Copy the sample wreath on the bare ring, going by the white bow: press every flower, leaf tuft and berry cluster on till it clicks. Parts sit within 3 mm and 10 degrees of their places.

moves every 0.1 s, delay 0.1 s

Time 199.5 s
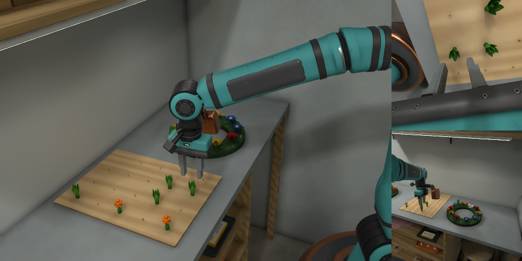C531 R491658450500600500406500535037

R501500498
hold
hold
hold
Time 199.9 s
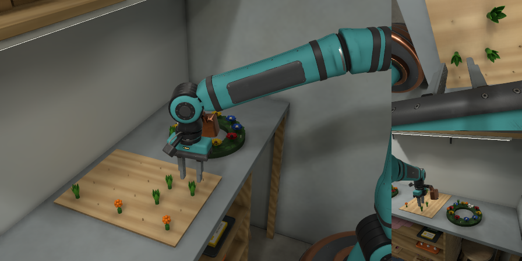C531 R490658448500600500406500534037

R501503500
R502509500
R502515500
R502518500
R501517500
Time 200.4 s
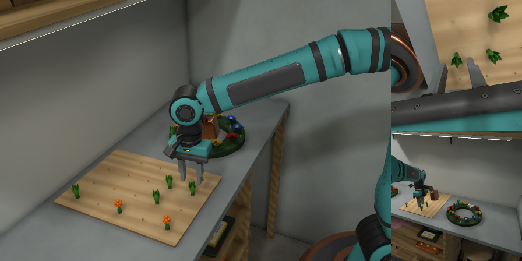C531 R491661448500600500406500534037

R501513500
hold
hold
hold
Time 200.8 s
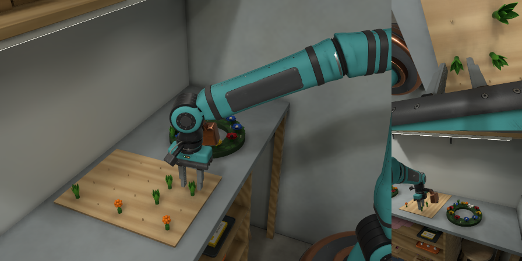C531 R491665448500600500406500534037

R501500500500500500463
hold
hold
hold
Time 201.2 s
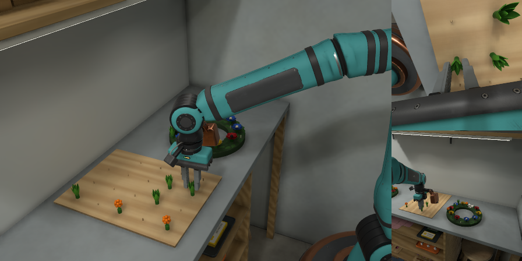C531 R491666448500600500406500534020

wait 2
R501494500
R502488500
R502476501
R502465502
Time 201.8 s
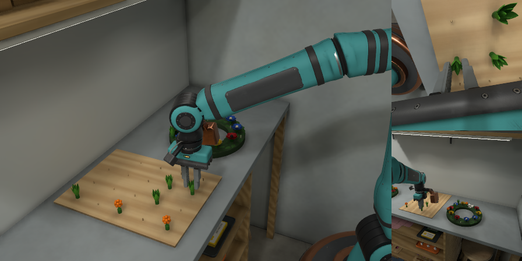C531 R491663448500600500406500534020

R506455511500501500500
R511451522500503500500
R519457539500505500500
R526468553500506500500
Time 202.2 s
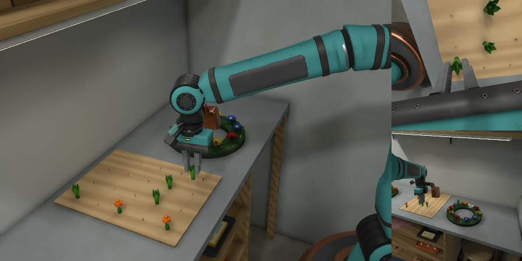C531 R493650454500600499407500536020

R530481564500507500500
R532490569501507500500
R534496571501508499500
R534499572501508499500
